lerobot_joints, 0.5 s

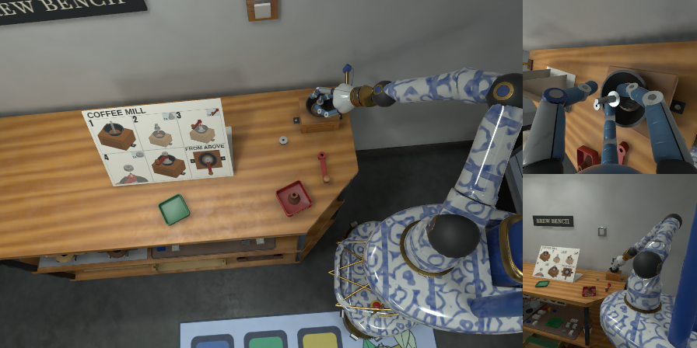R joints -68 -55 -126 113 8 0 105, 366 -482 122, 69 -27 -67, -64 18 -74, 29, tips 0 -29 147, 16 11 148, -16 9 148. Torso joints 509. Base. Camera 435 215 1294, 8 -34 -94, -100 -8 -6
{"j1.pos": -67.6, "j2.pos": -54.9, "j3.pos": -126.1, "j4.pos": 113.0, "j5.pos": 7.5, "j6.pos": -0.4, "j7.pos": 105.1, "grip.pos": 20, "thumb_x.pos": 0.0, "thumb_y.pos": -28.8, "thumb_z.pos": 146.7, "index_x.pos": 16.1, "index_y.pos": 11.0, "index_z.pos": 147.6, "middle_x.pos": -16.0, "middle_y.pos": 9.3, "middle_z.pos": 147.7, "t1.pos": 509.1, "forward.pos": 0.0, "left.pos": 0.0, "turn_left.pos": 0.0}

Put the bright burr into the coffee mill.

{"j1.pos": -67.6, "j2.pos": -55.4, "j3.pos": -126.2, "j4.pos": 112.7, "j5.pos": 7.2, "j6.pos": -0.1, "j7.pos": 104.7, "grip.pos": 10, "thumb_x.pos": 0.0, "thumb_y.pos": -29.6, "thumb_z.pos": 146.8, "index_x.pos": 13.2, "index_y.pos": 10.9, "index_z.pos": 146.6, "middle_x.pos": -13.0, "middle_y.pos": 9.3, "middle_z.pos": 146.7, "t1.pos": 509.1, "forward.pos": 0.0, "left.pos": 0.0, "turn_left.pos": 0.0}
